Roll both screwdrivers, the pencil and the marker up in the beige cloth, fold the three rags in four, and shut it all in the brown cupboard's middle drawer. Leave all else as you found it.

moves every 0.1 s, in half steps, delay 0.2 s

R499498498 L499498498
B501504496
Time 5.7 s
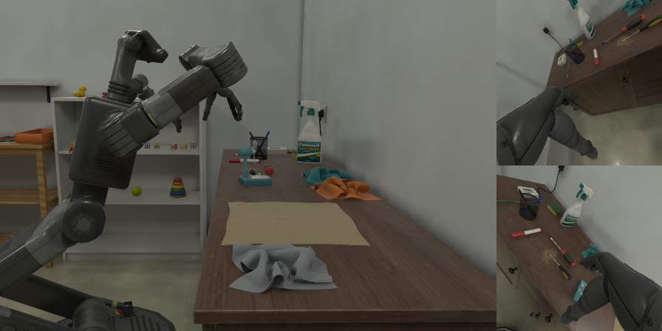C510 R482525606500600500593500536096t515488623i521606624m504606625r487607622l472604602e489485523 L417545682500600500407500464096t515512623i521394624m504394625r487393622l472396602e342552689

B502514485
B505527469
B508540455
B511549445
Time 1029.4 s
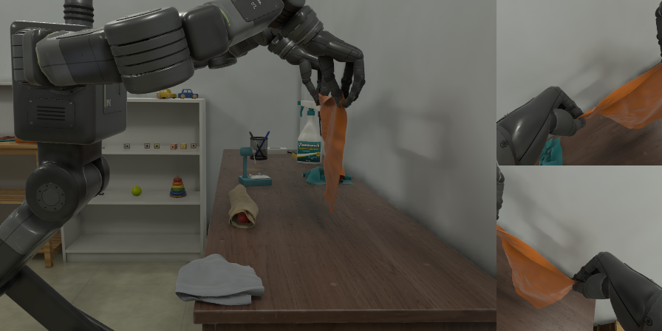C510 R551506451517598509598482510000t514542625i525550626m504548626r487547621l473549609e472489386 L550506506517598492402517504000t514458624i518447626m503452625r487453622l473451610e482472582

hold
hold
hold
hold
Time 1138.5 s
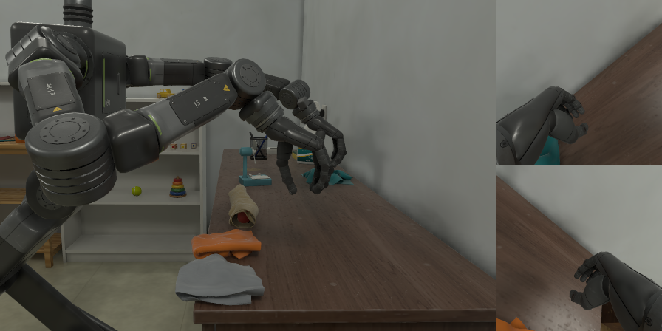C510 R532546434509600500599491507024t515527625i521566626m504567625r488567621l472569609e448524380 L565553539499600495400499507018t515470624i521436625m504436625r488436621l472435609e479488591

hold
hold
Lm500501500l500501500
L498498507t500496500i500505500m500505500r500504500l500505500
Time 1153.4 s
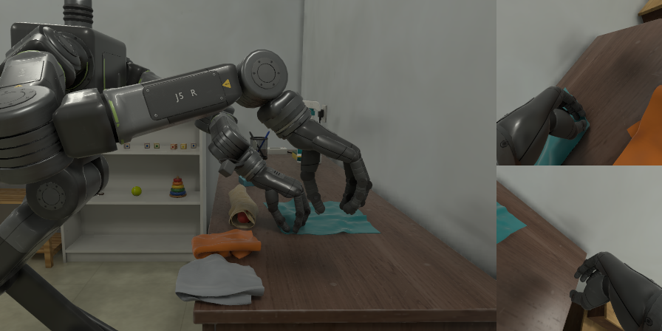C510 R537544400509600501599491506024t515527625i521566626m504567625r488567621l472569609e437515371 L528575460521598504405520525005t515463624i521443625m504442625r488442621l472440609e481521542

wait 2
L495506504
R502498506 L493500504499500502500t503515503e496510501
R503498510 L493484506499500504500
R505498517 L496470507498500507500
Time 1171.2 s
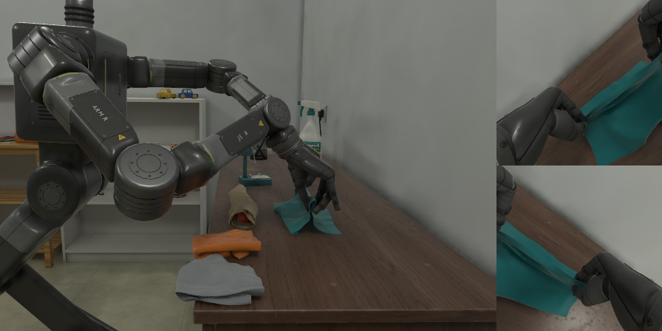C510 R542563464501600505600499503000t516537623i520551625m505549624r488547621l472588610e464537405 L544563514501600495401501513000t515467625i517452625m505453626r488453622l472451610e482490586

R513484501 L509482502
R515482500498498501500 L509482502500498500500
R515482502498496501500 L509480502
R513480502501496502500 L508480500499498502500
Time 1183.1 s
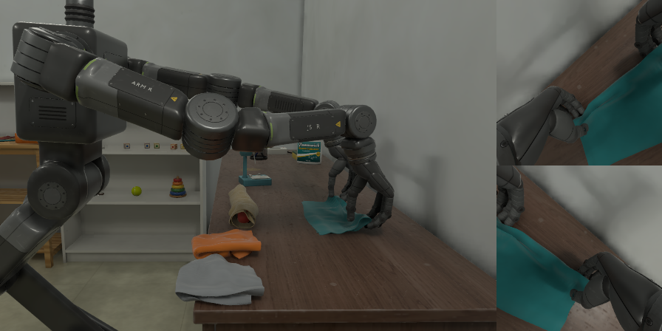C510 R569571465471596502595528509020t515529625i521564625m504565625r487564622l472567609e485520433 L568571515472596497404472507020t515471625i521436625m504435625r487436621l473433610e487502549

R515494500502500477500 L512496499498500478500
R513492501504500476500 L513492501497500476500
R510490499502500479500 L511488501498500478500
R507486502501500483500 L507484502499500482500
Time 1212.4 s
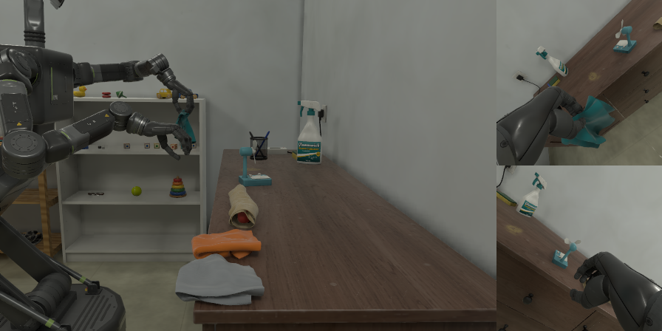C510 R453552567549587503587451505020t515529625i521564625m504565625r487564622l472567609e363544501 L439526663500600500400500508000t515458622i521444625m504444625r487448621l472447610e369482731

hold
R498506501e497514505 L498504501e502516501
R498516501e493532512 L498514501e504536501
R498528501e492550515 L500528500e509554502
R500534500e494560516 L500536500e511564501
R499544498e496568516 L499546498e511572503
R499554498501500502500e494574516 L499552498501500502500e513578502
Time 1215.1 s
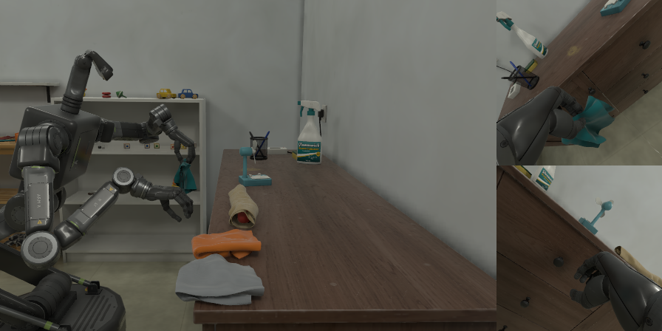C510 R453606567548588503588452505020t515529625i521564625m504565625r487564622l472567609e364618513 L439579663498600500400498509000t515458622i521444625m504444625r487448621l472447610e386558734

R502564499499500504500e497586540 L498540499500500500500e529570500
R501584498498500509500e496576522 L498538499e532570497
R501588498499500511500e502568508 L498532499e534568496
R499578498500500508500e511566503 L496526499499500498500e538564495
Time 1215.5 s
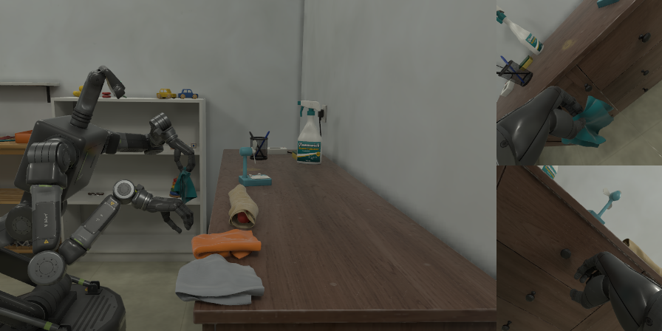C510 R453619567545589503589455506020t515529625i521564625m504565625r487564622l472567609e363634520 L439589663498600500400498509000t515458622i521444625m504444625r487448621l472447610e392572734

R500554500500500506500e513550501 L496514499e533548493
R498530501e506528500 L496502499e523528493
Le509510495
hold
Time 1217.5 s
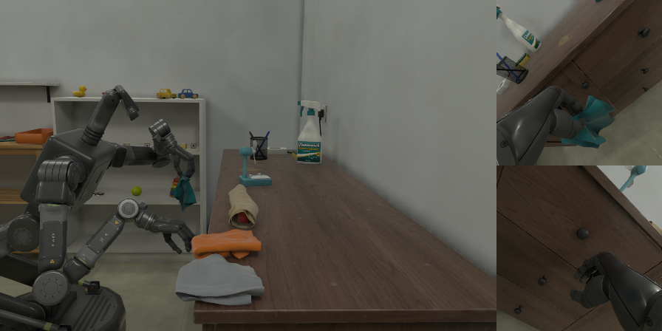C510 R453632567541591502591459506020t515529625i521564625m504565625r487564622l472567609e367641516 L439592663499600499400499509000t515458622i521444625m504444625r487448621l472447610e398581733

R498500501t500494500i500506500m500506500r500506500l500506500e521468457
R498504501501500496500t500488500i500511500m500511500r500510500l500511500e501484475
R499514504501500489500t500485500i500515500m500515500r500514500l501513500e477498492
R498526507499500482500r500511500l500510500
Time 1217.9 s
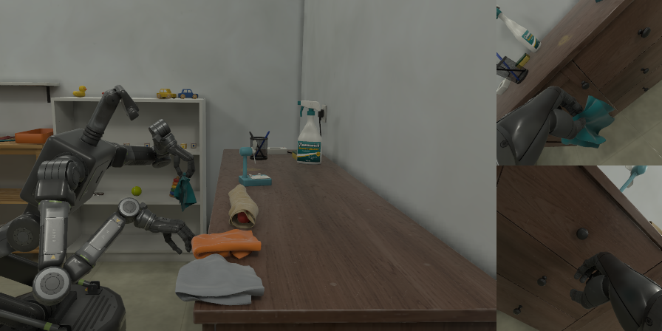C510 R453632567542591502591458505030t515524625i521569625m504570625r487570622l472572609e370635507 L439592663499600499400499509000t515458622i521444625m504444625r487448621l472447610e398581733

R499534511499500473500l500506500
R499542513498498470500 L498496499
R498546515498498465500
R498546515498498465500
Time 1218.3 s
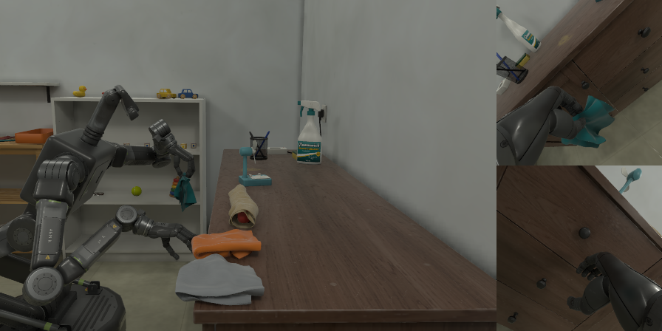C510 R454637569553585502585447506051t515514625i521580625m504580625r487580622l472582610e359637508 L439592663499600499400499509000t515458622i521444625m504444625r487448621l472447610e398581733

R498548515498498465500
R499548513498498465500
R499550513498498465500e438518559
R500550515496498466500e465514545
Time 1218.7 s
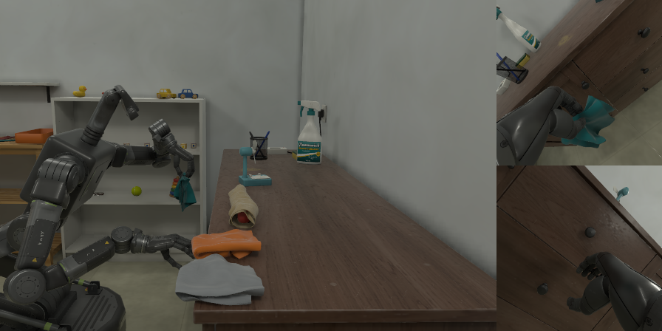C510 R455647572573569502569428508052t515514625i521580625m504581625r487580622l472583610e344640516 L439592663499600499400499509000t515458622i521444625m504444625r487448621l472447610e398581733

R502550516496498466500e503508518
R509548516496498466500e535506498
R517544516496498464500
R523542516496496464500
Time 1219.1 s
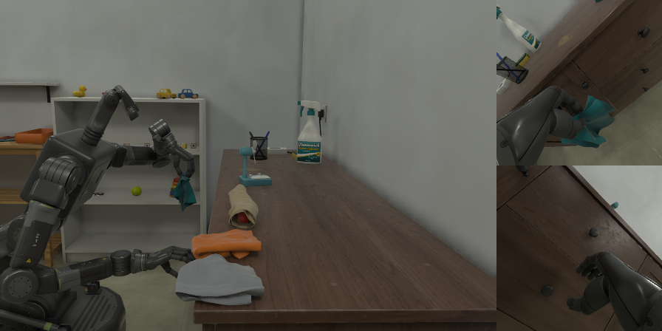C510 R455656574584554501553416510052t515514625i521580625m504581625r487581622l472583610e342642521 L439592663499600499400499509000t515458622i521444625m504444625r487448621l472447610e398581733

R525542516494496464500
R529544515494496466500
R529542515495498468500
R527538513496498472500
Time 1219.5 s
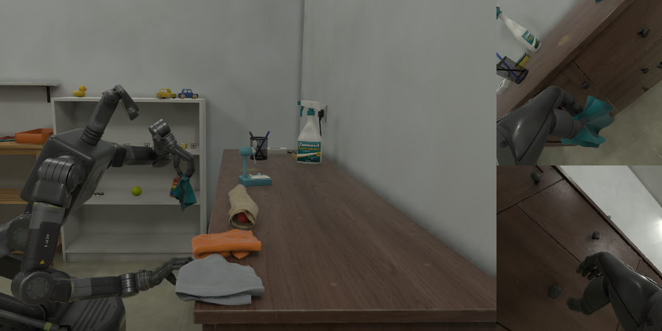C510 R461665578595530502529405514052t515514625i521580625m504581625r487581622l472583610e355644523 L439592663499600499400499509000t515458622i521444625m504444625r487448621l472447610e398581733

R520530511496498478500
R512520507496498485500
R507510504
R502502499499500496500
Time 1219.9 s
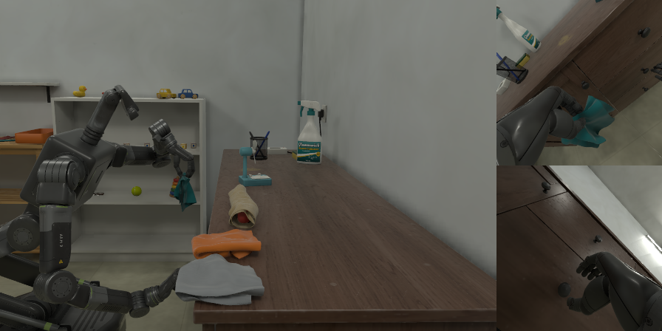C510 R465670580599515503514402517052t515514625i521580625m504581625r487580622l472583610e366647529 L439592663499600499400499509000t515458622i521444625m504444625r487448621l472447610e398581733

R500498500
hold
hold
hold
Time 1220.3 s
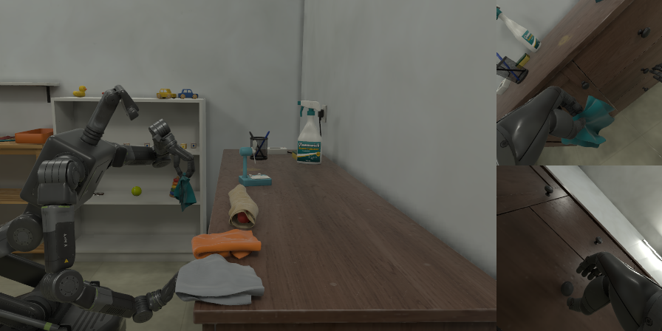C510 R466671581599512503512402518052t515514625i521580625m504581625r487580622l472583610e367647530 L439592663499600499400499509000t515458622i521444625m504444625r487448621l472447610e398581733

hold
R501500498
R504500499
R508500500
R510498499
R510498499
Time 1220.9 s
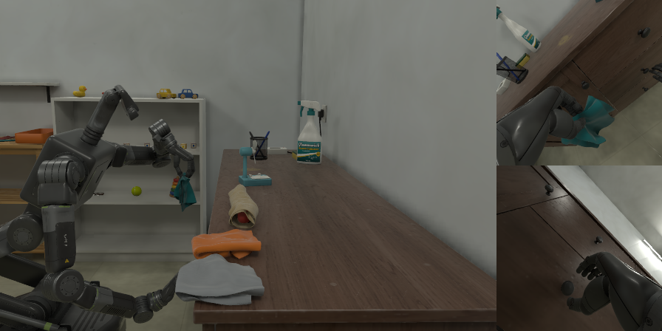C510 R467671580599512503512402518052t515514625i521580625m504581625r487580622l472583610e368647530 L439592663499600499400499509000t515458622i521444625m504444625r487448621l472447610e398581733

R510500499
R510500499
R512500499
R512500499
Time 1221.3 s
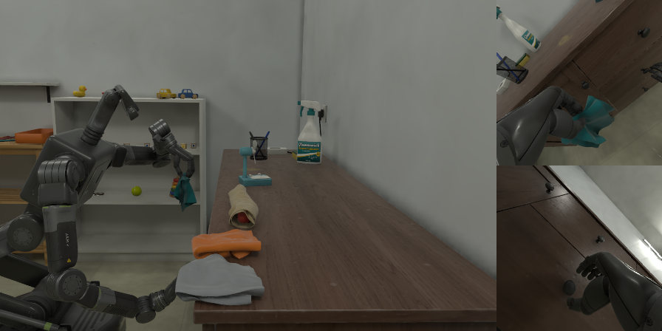C510 R469672580599512503512402518052t515514625i521580625m504581625r487580622l472583610e369647531 L439592663499600499400499509000t515458622i521444625m504444625r487448621l472447610e398581733

R513500501
R512500499
R512498499
R510500499
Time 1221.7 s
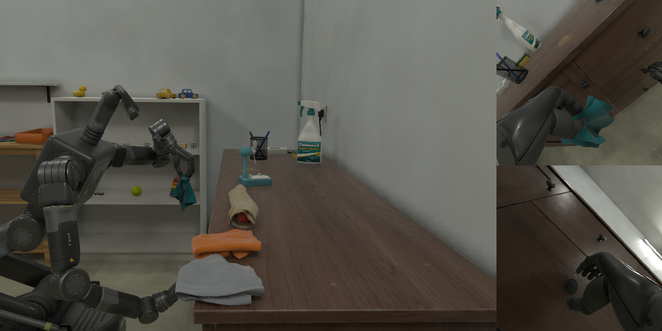C510 R472672580599512503512402518052t515514625i521580625m504581625r487581622l472583610e372647532 L439592663499600499400499509000t515458622i521444625m504444625r487448621l472447610e398581733

R511500501
R511500501
R512498499
R512500499
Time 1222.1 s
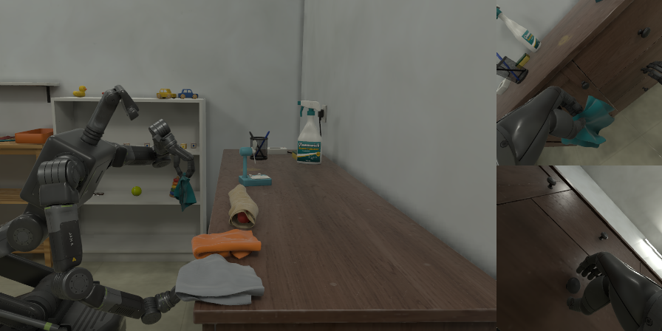C510 R474672581599512503512402518052t515514625i521580625m504581625r487581622l472583610e374647533 L439592663499600499400499509000t515458622i521444625m504444625r487448621l472447610e398581733

R512500499
R513498501
R510498499
R508500498
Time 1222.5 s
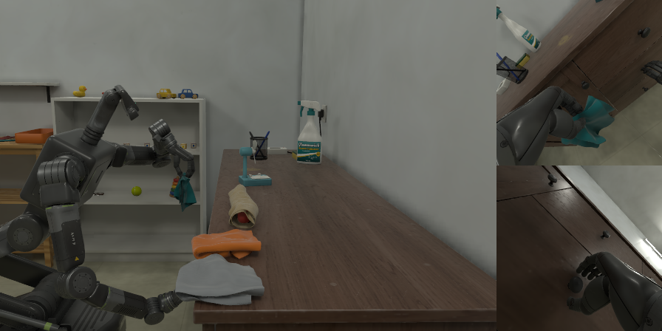C510 R477673580599512503512402518052t515514625i521580625m504581625r487581622l472583610e376647534 L439592663499600499400499509000t515458622i521444625m504444625r487448621l472447610e398581733

R504500499
hold
hold
hold
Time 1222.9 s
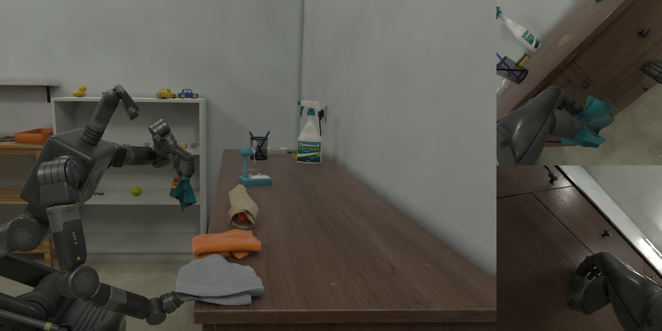C510 R478673580599512503512402518052t515514625i521580625m504581625r487580622l472583610e377647535 L439592663499600499400499509000t515458622i521444625m504444625r487448621l472447610e398581733

Rt500507500i500495500m500495500r500495500l500496500
hold
Ri500495500r500495500
Rt500505500i500496500m500496500r500494500l500497500
Rt500504500i500496500m500496500r500494500l500496500
Rt500504500i500496500m500496500r500494500
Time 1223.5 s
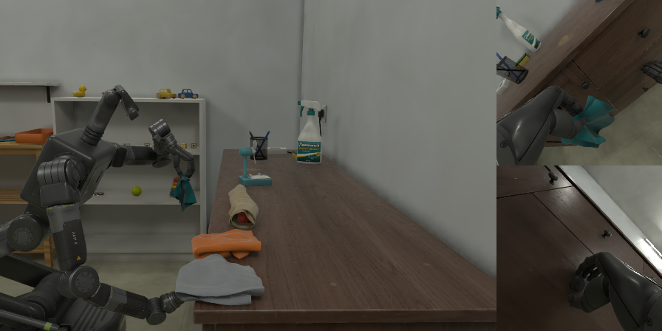C510 R478673580599512503512402518039t515521625i521574625m504575625r487574622l472579610e377647535 L439592663499600499400499509000t515458622i521444625m504444625r487448621l472447610e398581733

Rt500504500i500496500m500496500r500494500l500496500
Rt500504499i500496500m500496500r500494500l500496500
Rt500500499i500496500m500496500r500494500l500496500
Ri500496500m500496500r500494500l500495500
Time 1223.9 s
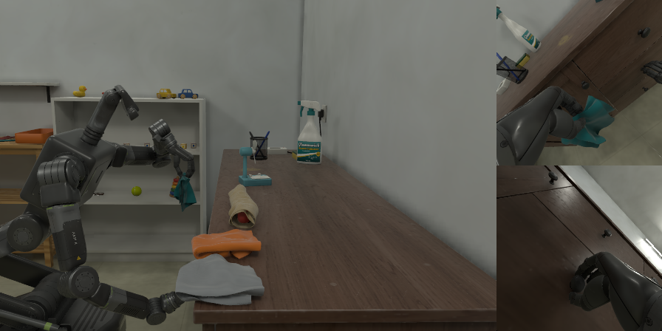C510 R478673580599512503512402518030t515524625i521569625m504570625r487566622l472573610e377647535 L439592663499600499400499509000t515458622i521444625m504444625r487448621l472447610e398581733

Rt500499500i500501500m500496500r500494500l500495500
Rt500499500i500501500m500496500r500494500l500495500
Rm500496500r500494500l500494500
Rm500496500r500494499l500494500
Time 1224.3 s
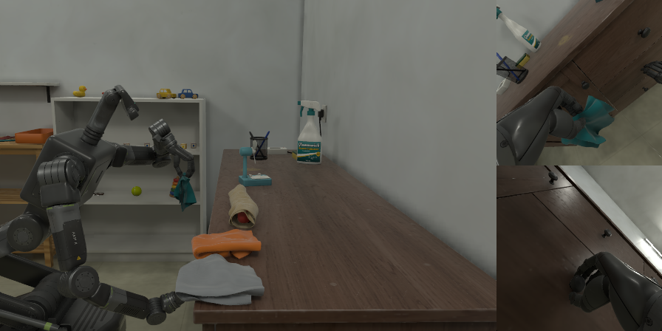C510 R478673580599512503512402518029t515523624i521568625m504565625r487559622l472568610e377646535 L439592663499600499400499509000t515458622i521444625m504444625r487448621l472447610e398581733

Rm500495500r500494499l501494500
Rt500505500i500498500m500499500r500506500l501499500
Rt501515497i500493498m500498498
Rt501515497i500493498
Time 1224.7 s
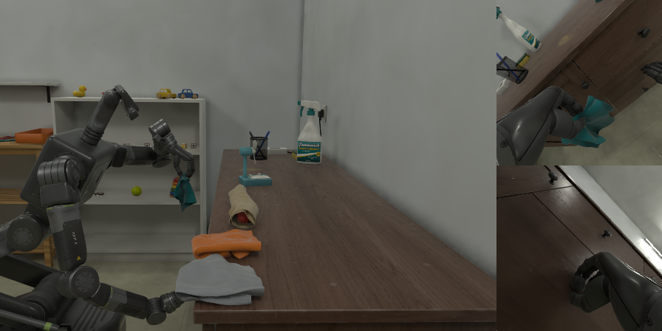C510 R478673580599512503512402518027t515523624i521568625m504562626r487554621l473561610e377646535 L439592663499600499400499509000t515458622i521444625m504444625r487448621l472447610e398581733

Rt501514496i500493498m500496498
Rt501516496i500492498m500495498
Rt502518495i499490498
Rt502521493i499489497m501494498
Rt503524492i499487496
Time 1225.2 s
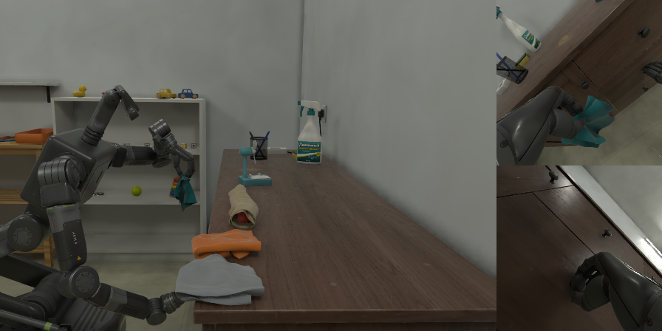C510 R478673580599513503512402518021t515528623i521566625m504561624r487561622l473563610e377647535 L439592663499600499400499509000t515458622i521444625m504444625r487448621l472447610e398581733

Rt503527490i499486495m501493497
hold
Rt503528490i500484495m500492497r500497500l500498500
hold
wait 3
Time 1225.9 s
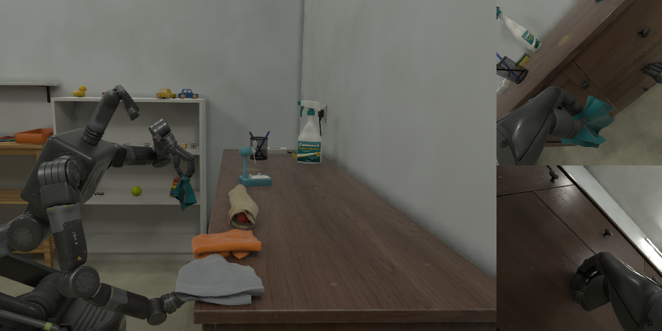C510 R479673580599513502512402518017t515529623i522565624m504558624r487558622l473561610e377646535 L439592663499600499400499509000t515458622i521444625m504444625r487448621l472447610e398581733

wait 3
Rt505527490m500496499
hold
hold
Rt504528490m500495498
R490492503
R488492501
R484492501
R480492502
R476492503 L498496499501500498500
R473492501
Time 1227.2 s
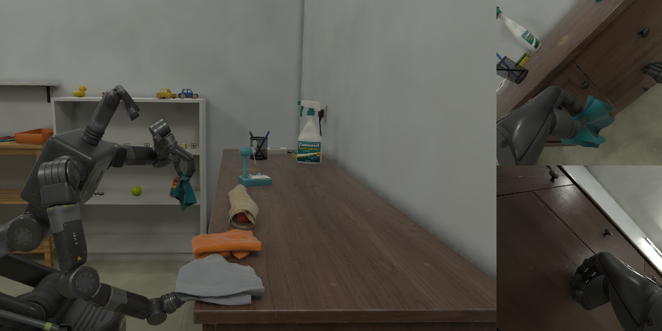C510 R478673580599513502513402518017t514529624i522565625m504558625r487558622l473561610e377646534 L439592663499600499400499509000t515458622i521444625m504444625r487448621l472447610e398581733

R471494502
R471494502
R471494502
R473492501
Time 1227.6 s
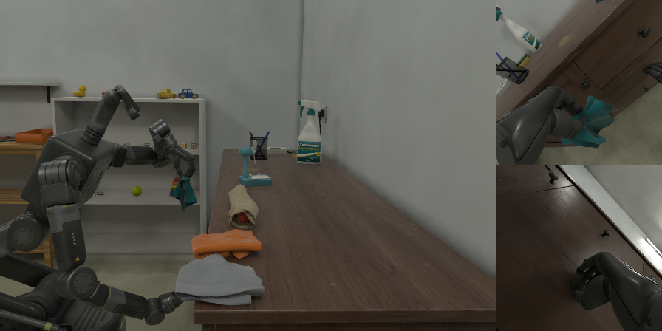C510 R476673580599513502513402518017t514529624i522565625m504558625r487558622l473561610e375647534 L439592663500600500400500509000t515458622i521444625m504444625r487448621l472447610e398581733

R473492501
R473494501
R475494501
R480494502
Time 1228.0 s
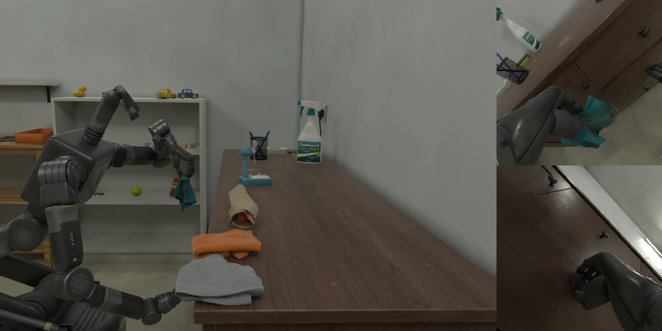C510 R473673580599513502513402518017t514529624i522565625m504558625r487558622l473561610e373647532 L439592663500600500400500509000t515458622i521444625m504444625r487448621l472447610e398581733

R484492502
R486492502
hold
hold
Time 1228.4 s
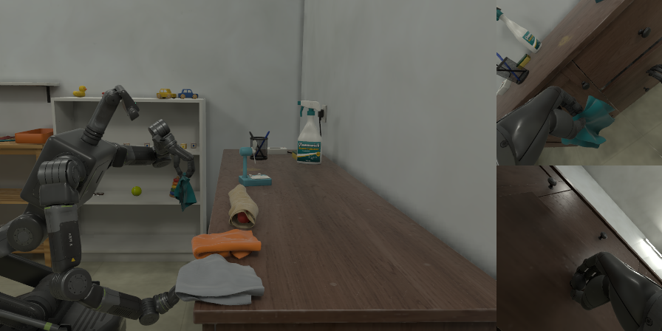C510 R472673580599513502513402518017t514530624i522565625m504558625r487558622l473561610e372647532 L439592663500600500400500509000t515458622i521444625m504444625r487448621l472447610e398581733

hold
hold
R486494502
R482494501
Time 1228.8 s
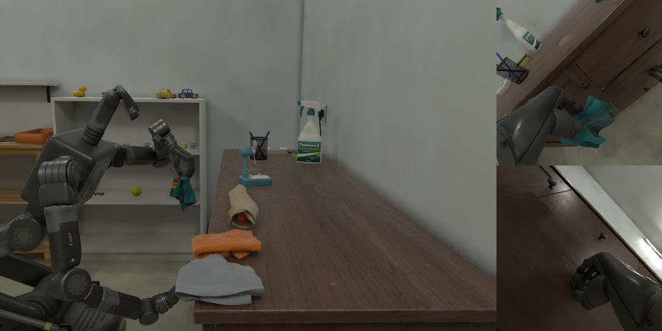C510 R471673580599513502513402518017t514530624i522565625m504558625r487558622l473561610e372647532 L439592663500600500400500509000t515458622i521444625m504444625r487448621l472447610e398581733

R473494501
R465492502
R457494502
R451494502
R446494501
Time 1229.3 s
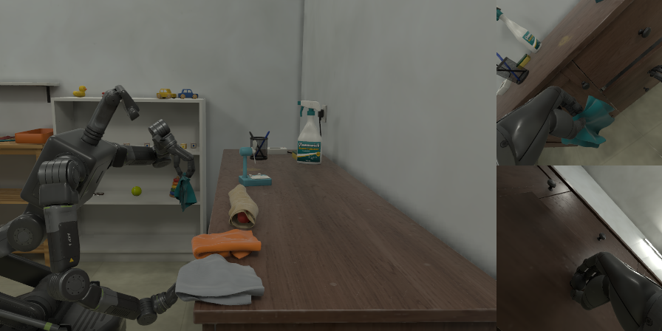C510 R468674580599513502513402518017t514530624i522565625m504558625r487558622l473561610e369647531 L439592663500600500400500509000t515458622i521444625m504444625r487448621l472447610e398581733

R446494501
R446494501
R446494501
R446494501
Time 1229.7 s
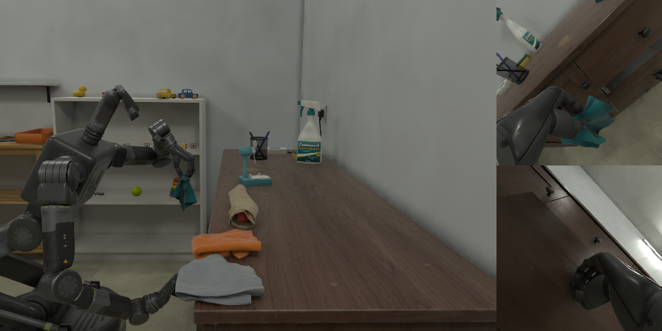C510 R461674580599513502513402518017t514530624i522565625m504558625r487558622l473561610e364647528 L439592663500600500400500509000t515458622i521444625m504444625r487448621l472447610e398581733

R446494501
R446494501
R446494501
R446494501
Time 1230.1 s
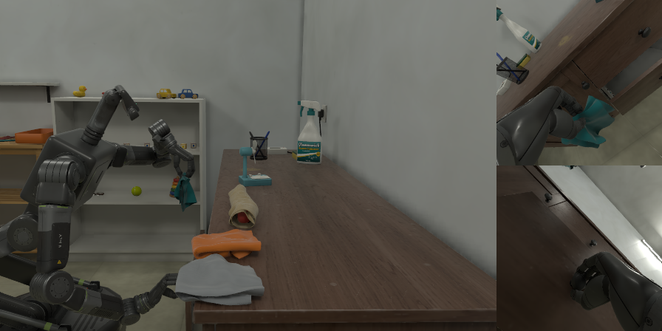C510 R452674579599513502513402518017t514530624i522565625m504558625r487558622l473561610e359646526 L439592663500600500400500509000t515458622i521444625m504444625r487448621l472447610e398581733

R446494501
R446494501
R446494501
R446494501
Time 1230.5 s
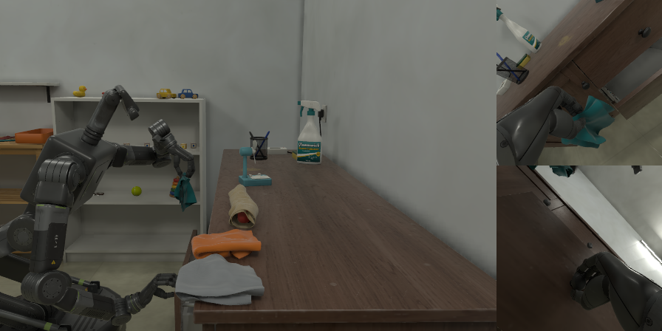C510 R445674579599513502513402518017t514530624i522565625m504558625r487558622l473561610e354645524 L439592663500600500400500509000t515458622i521444625m504444625r487448621l472447610e398581733

R446494501
R446494501
R446494501
R449494502
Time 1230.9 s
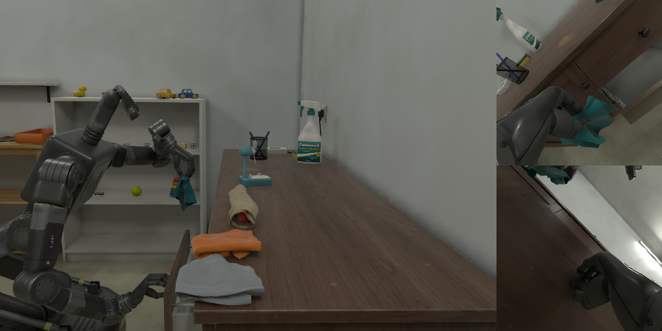C510 R438674579599513502513402518017t514530624i522565625m504558625r487558622l473561610e350644522 L439592663500600500400500509000t515458622i521444625m504444625r487448621l472447610e398581733

R452494501
R461494501
R470494502 L498498501
R478494502
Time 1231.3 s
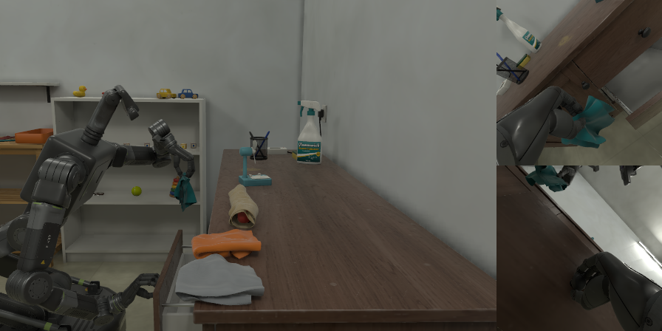C510 R430674579599513502512402518017t514530624i522565625m504558625r487558622l473561610e346643521 L439592663500600500400500509000t515458622i521444625m504444625r487448621l472447610e398581733

hold
hold
hold
hold
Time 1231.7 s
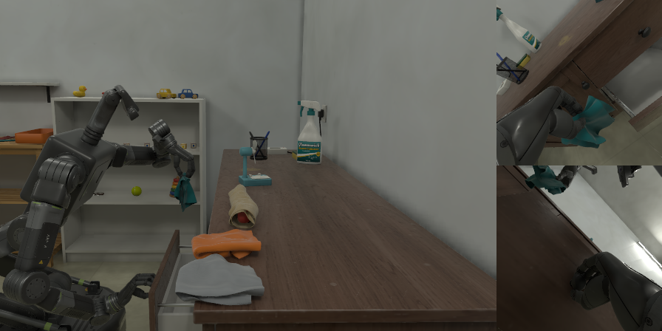C510 R429674579599513502512402518017t514530624i522565625m504558625r487558622l473561610e346643521 L439592663500600500400500509000t515458622i521444625m504444625r487448621l472447610e398581733

R484494502
R482494501
R478496502
R475496501
R473496501
R473494501
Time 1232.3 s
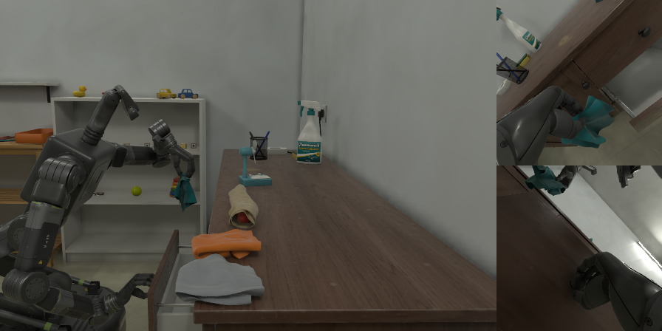C510 R428674579599513502512402518017t514530624i522565625m504558625r487558622l473561610e345643521 L439592663500600500400500509000t515458622i521444625m504444625r487448621l472447610e398581733

R473494501
R473494501
R473494501
R473494501
